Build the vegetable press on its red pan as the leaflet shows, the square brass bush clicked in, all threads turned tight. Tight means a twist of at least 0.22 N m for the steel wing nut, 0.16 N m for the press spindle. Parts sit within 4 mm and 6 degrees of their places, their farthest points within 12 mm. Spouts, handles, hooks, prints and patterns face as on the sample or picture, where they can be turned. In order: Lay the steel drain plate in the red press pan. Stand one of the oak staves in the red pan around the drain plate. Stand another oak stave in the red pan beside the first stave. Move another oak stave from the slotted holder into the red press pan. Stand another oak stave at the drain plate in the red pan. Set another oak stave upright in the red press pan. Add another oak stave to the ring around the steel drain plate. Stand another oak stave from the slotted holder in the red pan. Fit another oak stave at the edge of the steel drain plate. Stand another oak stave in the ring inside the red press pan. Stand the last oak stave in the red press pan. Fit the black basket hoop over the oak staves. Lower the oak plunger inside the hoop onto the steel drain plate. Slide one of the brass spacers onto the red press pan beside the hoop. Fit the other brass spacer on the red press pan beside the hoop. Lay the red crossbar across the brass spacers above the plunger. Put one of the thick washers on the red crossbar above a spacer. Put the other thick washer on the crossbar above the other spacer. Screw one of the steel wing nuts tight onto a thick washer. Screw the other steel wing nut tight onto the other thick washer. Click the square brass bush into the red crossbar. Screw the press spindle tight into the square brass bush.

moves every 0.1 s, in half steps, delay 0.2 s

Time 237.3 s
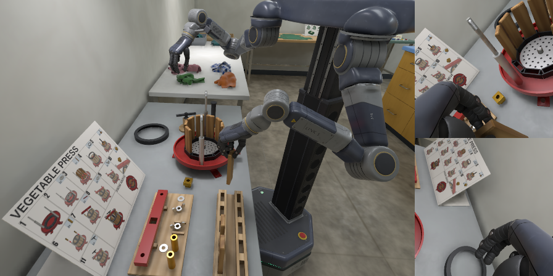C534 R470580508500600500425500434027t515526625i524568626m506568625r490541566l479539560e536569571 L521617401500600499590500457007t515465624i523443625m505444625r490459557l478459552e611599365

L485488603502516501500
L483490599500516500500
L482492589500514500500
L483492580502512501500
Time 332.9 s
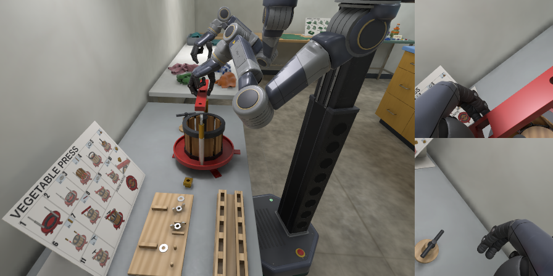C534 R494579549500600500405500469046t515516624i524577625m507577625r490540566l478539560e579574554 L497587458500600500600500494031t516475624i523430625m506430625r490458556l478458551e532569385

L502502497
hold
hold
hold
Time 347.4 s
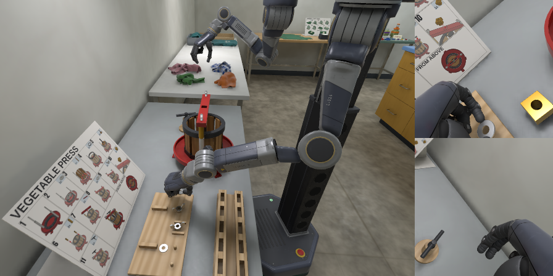C534 R494579549500600500405500469046t515516624i524577625m507577625r490540566l478539560e579574554 L476658394504599511595500468011t517472607i518437609m506455564r490459558l478459553e570585360

L480404549l501501502e466480490
L482406553500498500500e463480495
L483408558500496500500e457482500
L486412561e452480504
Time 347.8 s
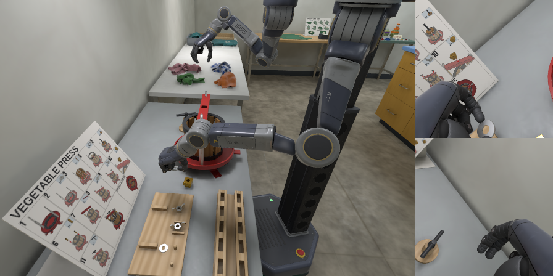C534 R494579549500600500405500469046t515516624i524577625m507577625r490540566l478539560e579574554 L471637404503599511595500470010t517472607i518436609m506456567r490459560l479460554e566582358

L492416567501496498500e451480509
L498420573e450478515
L507426581502496501500e451480520
L515434586502494501500
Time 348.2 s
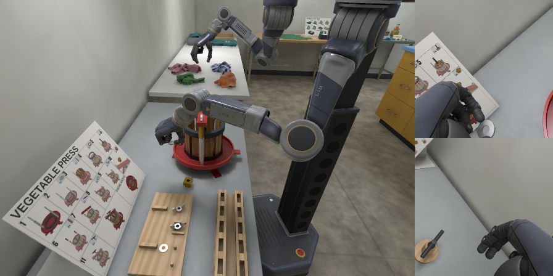C534 R494579549500600500405500469046t515516624i524577625m507577625r490540566l478539560e579574554 L468617420504599512596500473010t517472607i518436609m506456567r490459560l479460555e554577360

L524444590500494500500
L530452592500494500500
L538460592500494500500
L542464592500492500500e460486550
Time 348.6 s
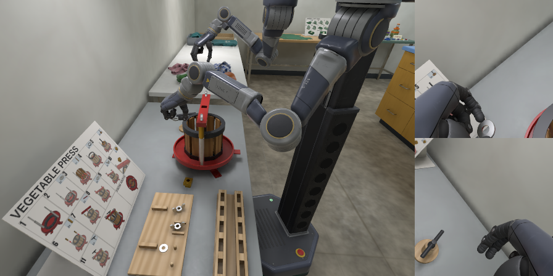C534 R494579549500600500405500469046t515516624i524577625m507577625r490540566l478539560e579574554 L472605438503599512597500476010t517472607i518436609m506456567r490459560l479460555e546574365

L549468592500492500500e459484555
L552472592500492500500e464486562
L554472588500492500500e467486569
L555472584500490500500t501498499e470484571
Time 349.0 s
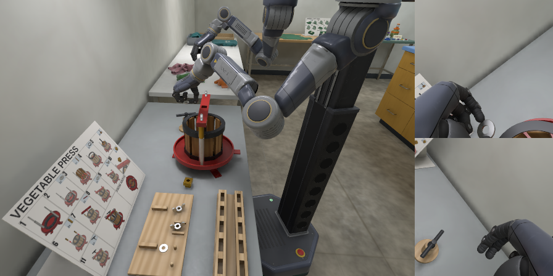C534 R494579549500600500405500469046t515516624i524577625m507577625r490540566l478539560e579574554 L481598458502599512598500482010t517472607i518436609m506456567r490459560l479460555e537571376

L552474577502490501500t501497498i501506497l500500499e475484570
L549476568502492501500m500500499r499499499l500499499
L542478556500494500500t500496498r499499498
L537482546500494500500t499497498m500499498l500499499
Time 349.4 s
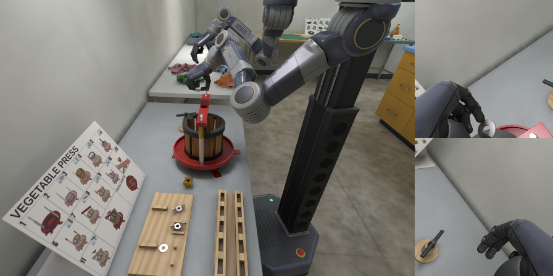C534 R494579549500600500405500469046t515516624i524577625m507577625r490540566l478539560e579574554 L492592476501599513599501489010t518472607i518437609m506456567r490459560l479460554e531568391

L528490533500496500500i500505498m500499499
L518498519t499498498i500504498m500500501r500500501l500501500
L509506508501498498500l501501501
L504512501t500498499
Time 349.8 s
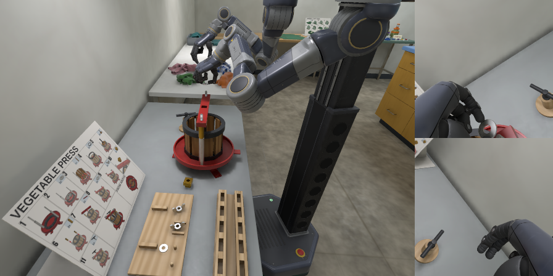C534 R494579549500600500405500469046t515516624i524577625m507577625r490540566l478539560e579574554 L499589486500599512600500493011t518472607i518436609m506455565r490458558l478459553e529566403

L503508499500500500500m500500501r500500501
L501502498
hold
hold
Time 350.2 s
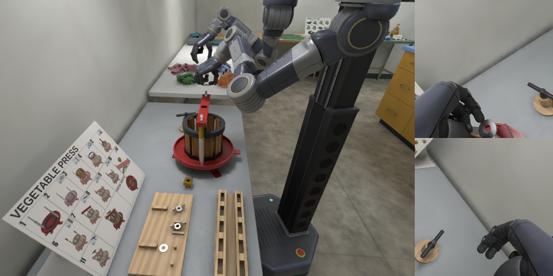C534 R494579549500600500405500469046t515516624i524577625m507577625r490540566l478539560e579574554 L499591487501599512600500494010t518472607i518436608m506456567r490458560l479460554e530566404

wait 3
L505500496
hold
L502498497
hold
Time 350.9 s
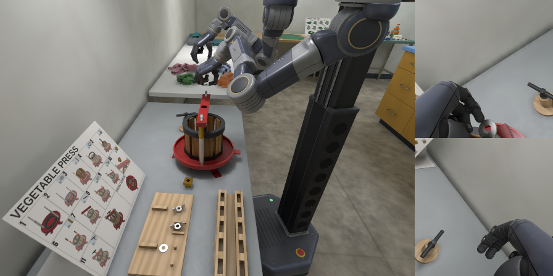C534 R494579549500600500405500469046t515516624i524577625m507577625r490540566l478539560e579574554 L499591487501599512600500493010t518472607i518436608m506456567r490458560l479460554e530567404

hold
L502500494
L501504491
L502512494
L504518498
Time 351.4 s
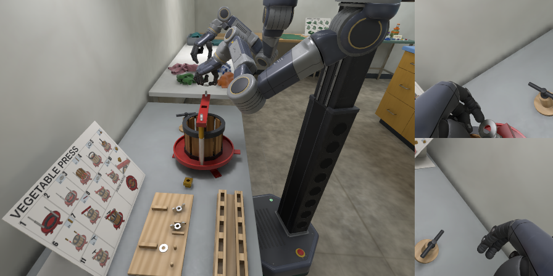C534 R494579549500600500405500469046t515516624i524577625m507577625r490540566l478539560e579574554 L499591486501599512600500494010t518472607i518436608m506456567r490458560l479460554e530567403

L504520498
L501520498e502504494
L501520498e501502496
L502520497
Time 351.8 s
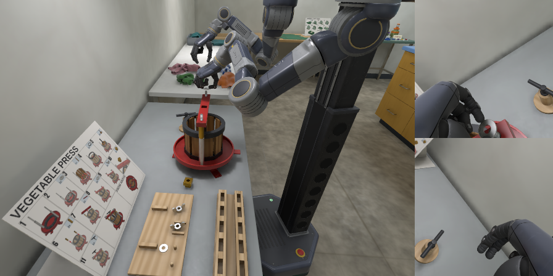C534 R494579549500600500405500469046t515516624i524577625m507577625r490540566l478539560e579574554 L499595486501599512600500493010t518472607i518436608m506456567r490458560l479460554e531569402

L504520498
L503518499
L503520499
L503518499
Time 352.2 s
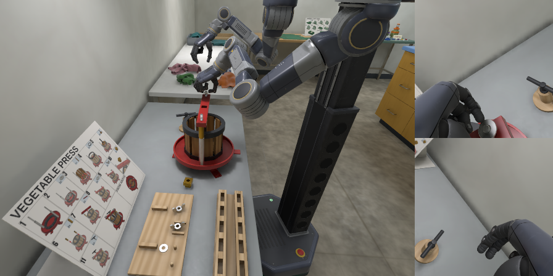C534 R494579549500600500405500469046t515516624i524577625m507577625r490540566l478539560e579574554 L499601485501599512600500493010t518472607i518436608m506456567r490458560l479460554e532570401

L502510497
hold
hold
L503500499
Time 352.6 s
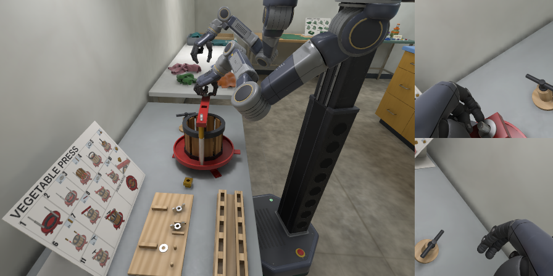C534 R494579549500600500405500469046t515516624i524577625m507577625r490540566l478539560e579574554 L499603485501599512600500493010t518472607i518436608m506456567r490458560l479460554e533571400

Lt499499499i500503499l500500501
L503498499t500499500i500501500l500500501
Lt500501500i500499500l500500499
L504496498t500503500i500498500l500500499
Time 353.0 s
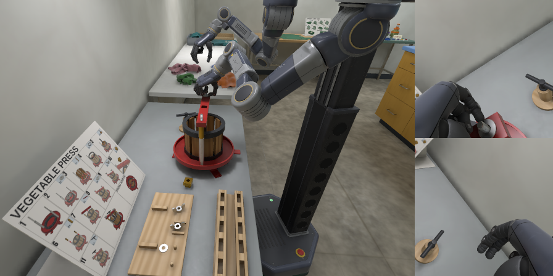C534 R494579549500600500405500469046t515516624i524577625m507577625r490540566l478539560e579574554 L499603485501599512600500493010t518472607i518436608m506456567r490458560l479460554e533571401

L504494498t500504500i500496500
Lt499506500i499492500m500500503r500500502l500500502
L501494498i499494499m500500505l500500503
L501480498t499502499m500500505r500500503
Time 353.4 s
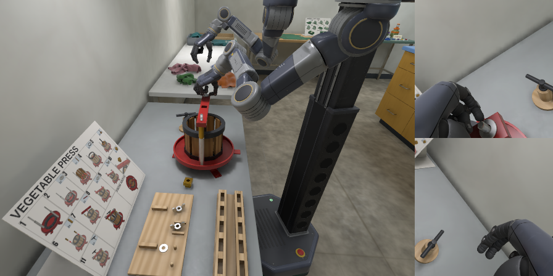C534 R494579549500600500405500469046t515516624i524577625m507577625r490540566l478539560e579574554 L499603485501599512600500493015t518475607i517434609m506456567r490458560l478460554e533571401

L501464498m500500504
L501460498r500500502l500500502
L502466494r500500502
L498476477500498500500
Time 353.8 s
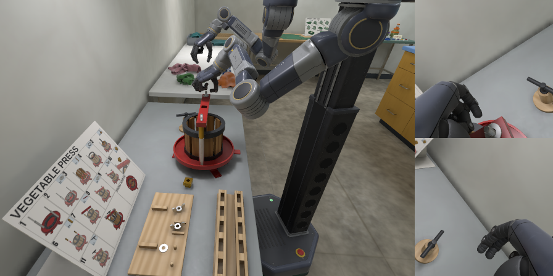C534 R494579549500600500405500469046t515516624i524577625m507577625r490540566l478539560e579574554 L499598485501599512600500493021t517478606i517429608m506456573r490458563l478460557e532570401

L488484456r500501501l501500501e497498469
L480486432500496500500r500501501e503502449
L475486411500494500500l501501501e510508434
L474488401500492500500r500501501e518512428
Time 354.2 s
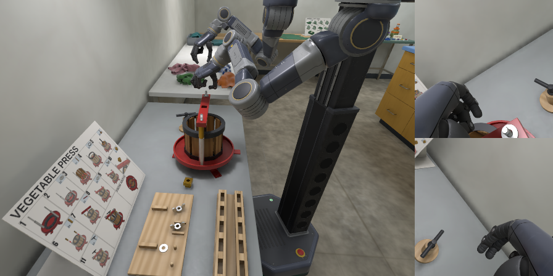C534 R494579549500600500405500469046t515516624i524577625m507577625r490540566l478539560e579574554 L497593479501599512600500495020t517478606i517429608m506456574r490459565l478460559e531569398

L475490397500492500500e525514430
L475492397500490500500e529512431
L475498397500490500500e534512434
L476502395500490500500e541514438
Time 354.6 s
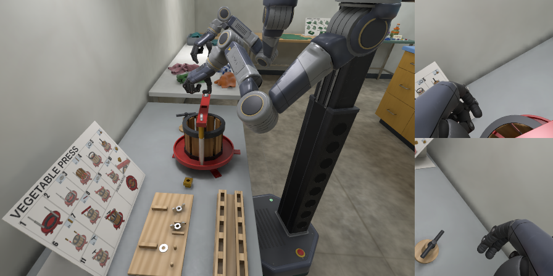C534 R494579549500600500405500469046t515516624i524577625m507577625r490540566l478539560e579574554 L490591455500599513600500502020t517478606i517429608m506456574r490460566l479461559e537572379

L476508395500488500500e545514443
L477514396499488502500e549514448
L480520396497486501500e552516453
L483526398500486500500e557518461
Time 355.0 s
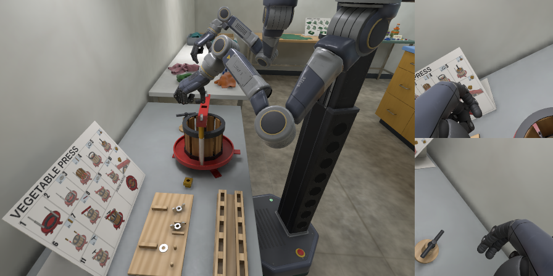C534 R494579549500600500405500469046t515516624i524577625m507577625r490540566l478539560e579574554 L484592435499599513600500509020t517478606i517429608m506456574r490460566l479461559e544574369

L485532399500484500500e560520468
L488540401500484500500e559520476
L489546404500484500500e559520484
L491550405499482502500e556518491
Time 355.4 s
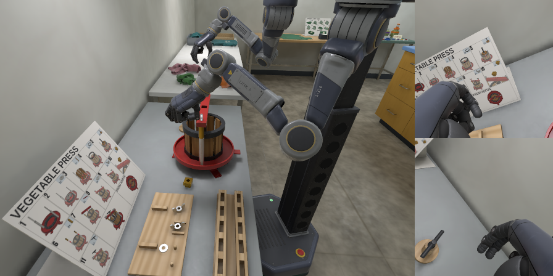C534 R494579549500600500405500469046t515516624i524577625m507577625r490540566l478539560e579574554 L480598413497599512598500520020t517478606i517429608m506456574r490460566l479461559e557578360

L491554408497480501500e553516496
L492560411500480500500e545516501
L494564415500482500500e541514503
L493566416500482500500e534512506
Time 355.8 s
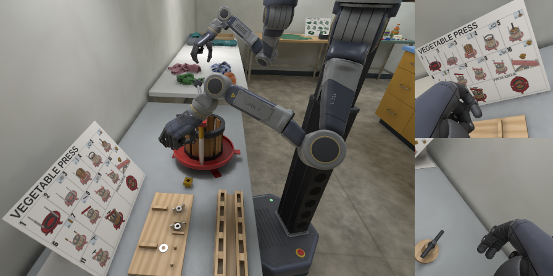C534 R494579549500600500405500469046t515516624i524577625m507577625r490540566l478539560e579574554 L478610393496599512594500533020t517478606i517429608m506456574r490460566l479461559e569583358

L493566416499482502500e524510507
L493568419499482502500e518508505
L491570422500482500500
L489570423500482500500
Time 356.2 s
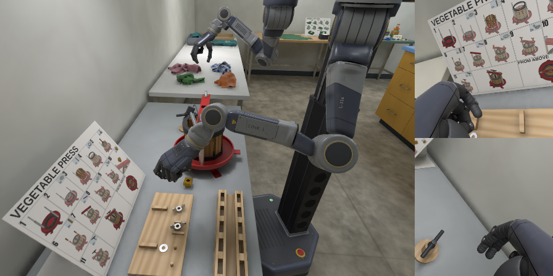C534 R494579549500600500405500469046t515516624i524577625m507577625r490540566l478539560e579574554 L476625375494599511589500546020t517478606i517429608m506456574r490460566l479461559e577585359

L488568427499482502500
L489562433499484502500
L489558440499486502500
L488550449499488502500e477490492
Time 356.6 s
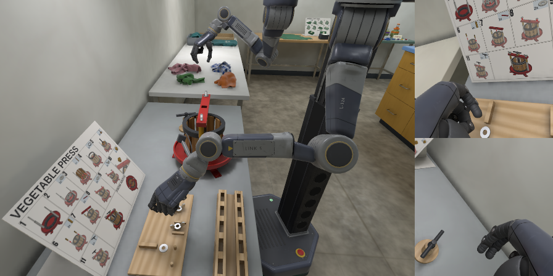C534 R494579549500600500405500469046t515516624i524577625m507577625r490540566l478539560e579574554 L473640358493599510582500557020t517478606i517429608m506456574r490460566l479461559e577586359

L490542457500490500500
L493534464500492500500
L494528472499494502500
L498520482499496502500
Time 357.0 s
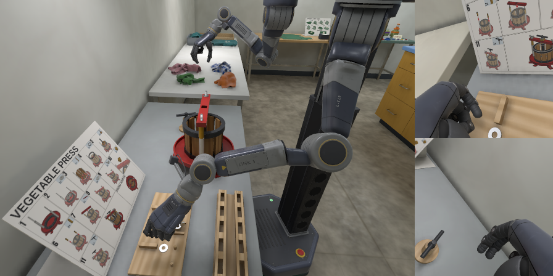C534 R494579549500600500405500469046t515516624i524577625m507577625r490540566l478539560e579574554 L470651348492599510577500564020t517478606i517429608m506456574r490460566l479461559e573584358

L499512490500496500500
L499504494
hold
hold
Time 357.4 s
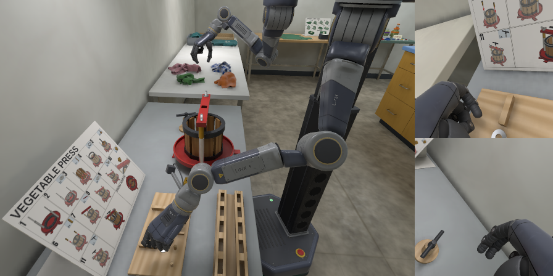C534 R494579549500600500405500469046t515516624i524577625m507577625r490540566l478539560e579574554 L469655344492599509575500566020t517478606i517429608m506456574r490460566l479461559e569583358

hold
L503514499
L503530499
L502540501
L500544500
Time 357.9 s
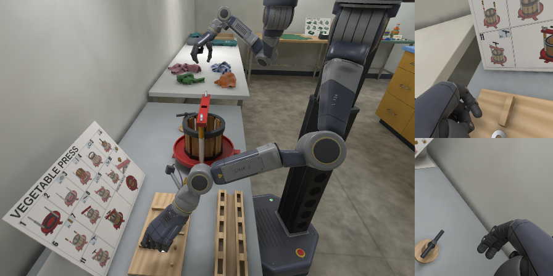C534 R494579549500600500405500469046t515516624i524577625m507577625r490540566l478539560e579574554 L469656344492599509575500566020t517478606i517429608m506456574r490460566l479461559e569583358

L500540500
L500532500
L503518499
hold
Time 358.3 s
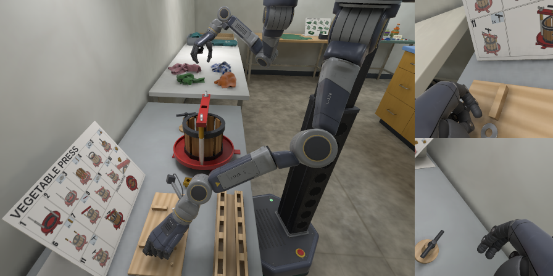C534 R494579549500600500405500469046t515516624i524577625m507577625r490540566l478539560e579574554 L469666344492599509575500566020t517478606i517429608m506456574r490460566l479461559e565583361

hold
hold
hold
hold
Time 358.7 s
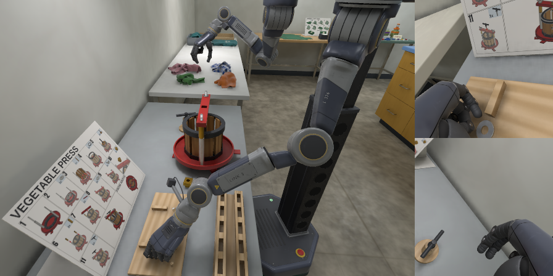C534 R494579549500600500405500469046t515516624i524577625m507577625r490540566l478539560e579574554 L469668344492599509575500566020t517478606i517429608m506456574r490460566l479461559e564583362

L501500503
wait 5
Lt501495500i501505500
hold
Li501505500
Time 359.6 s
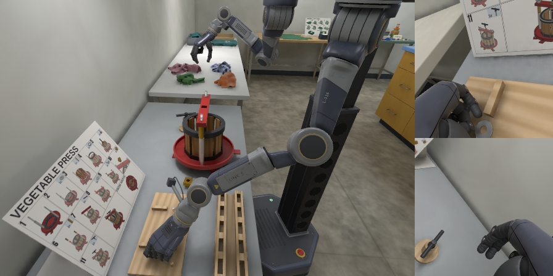C534 R494579549500600500405500469046t515516624i524577625m507577625r490540566l478539560e579574554 L469668344492599509575500566020t517478606i517429608m506456574r490460566l479461559e564583362

Lt500498500i500505500
Li500505500
Lt500498500i500505500
L503500499t500501499i500501499
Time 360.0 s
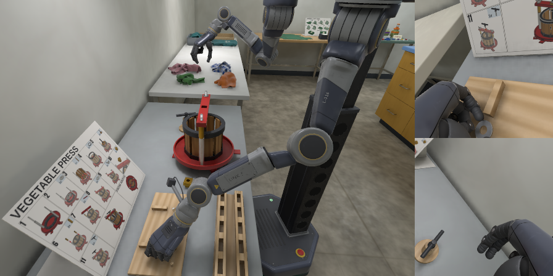C534 R494579549500600500405500469046t515516624i524577625m507577625r490540566l478539560e579574554 L468668344492599509575500566012t517473606i517435608m506456574r490460566l479461559e564583362

L503502499t500498499i500503498m500500498r500500498l500500498
Li501503498m500500497r500500497
Lt501496499i501504499m500500497l501500497
Lt500496499m500500497r500500497
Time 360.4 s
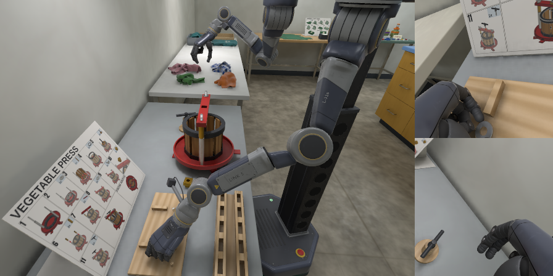C534 R494579549500600500405500469046t515516624i524577625m507577625r490540566l478539560e579574554 L469668344492599509575500566012t517473606i518436608m506456573r490460565l479461558e564583362

L500502500m500500497r500500497l501499498
Lt500497498m500500497l500500498
Lm500500497r500500497l500500498
L503500499m500500497l500500498
